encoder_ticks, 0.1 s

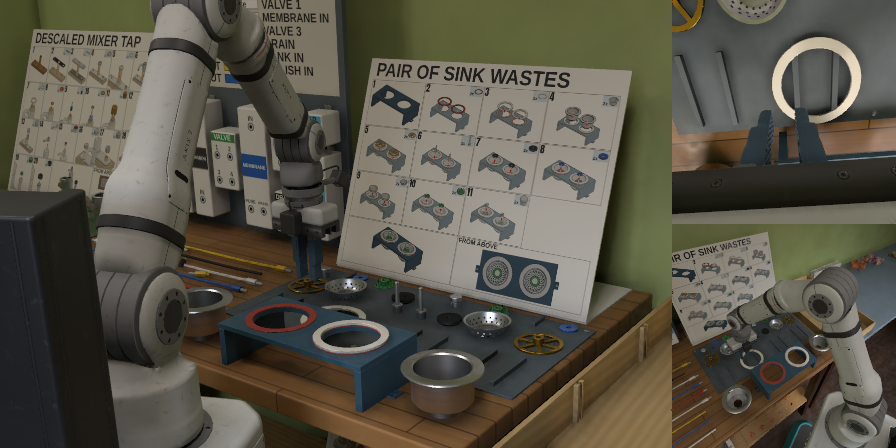R joints 6 27 109 -1 43 18, 556 -57 91, 0 -1 -100, -40 -92 1, 20. Torso joints 512. Camera -828 -525 618, 92 27 -29, 27 -96 -5
2121,2357,3291,2040,2543,2250,20,512

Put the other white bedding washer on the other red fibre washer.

2116,2393,3281,2046,2514,2250,20,512
